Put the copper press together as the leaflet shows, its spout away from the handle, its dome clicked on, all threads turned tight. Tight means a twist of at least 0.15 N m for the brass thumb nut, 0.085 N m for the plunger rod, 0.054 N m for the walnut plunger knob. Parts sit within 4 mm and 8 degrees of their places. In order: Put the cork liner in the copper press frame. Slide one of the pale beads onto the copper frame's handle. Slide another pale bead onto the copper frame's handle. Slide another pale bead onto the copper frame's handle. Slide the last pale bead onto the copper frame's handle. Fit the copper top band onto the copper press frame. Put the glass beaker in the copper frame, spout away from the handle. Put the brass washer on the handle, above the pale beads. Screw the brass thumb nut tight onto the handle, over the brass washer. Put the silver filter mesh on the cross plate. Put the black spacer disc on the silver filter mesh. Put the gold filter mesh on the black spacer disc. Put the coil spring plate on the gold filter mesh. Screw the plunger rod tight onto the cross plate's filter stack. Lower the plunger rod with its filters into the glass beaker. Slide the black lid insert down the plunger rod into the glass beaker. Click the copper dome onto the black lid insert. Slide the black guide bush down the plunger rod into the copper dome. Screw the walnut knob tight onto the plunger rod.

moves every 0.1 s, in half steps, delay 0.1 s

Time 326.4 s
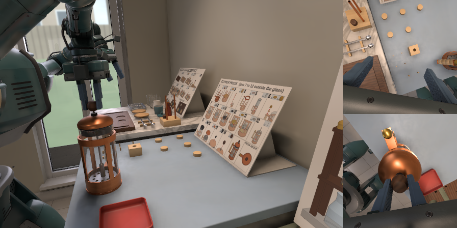C514 R439533401500600500599500485029e463466330 L438518482541591491478500402098e358500523

R500514497500530500500
hold
hold
R500508500499500501518
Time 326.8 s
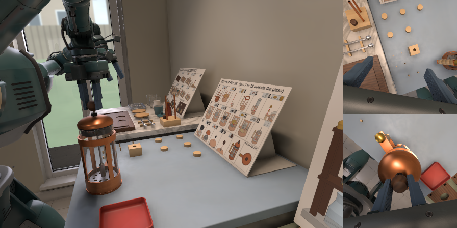C514 R439533400500600500596500472029e462465330 L438518482541591491478500402098e358500523

R500500497
R501480499
R502458496501502499500
R514442479502512496500
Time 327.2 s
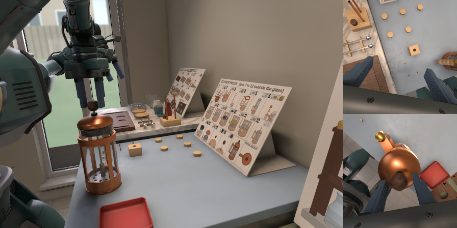C514 R440528399500600500596500471047e461464328 L439518482541591491478500402098e358500523

R529430460503524492500
R538426446505532487500
R541428441508534485500e459482423
R544432438509536486500e458490422
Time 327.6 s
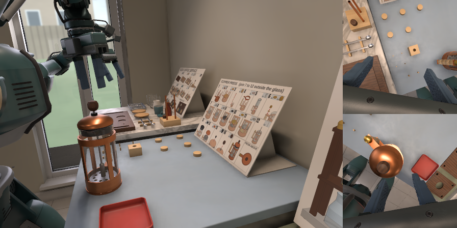C514 R447514389509600503587494452047e454460313 L439518482541591491478500402098e358500523

R547438433509536486500
R553452427509536486500
R556468422509536486500
R557492417510536488500
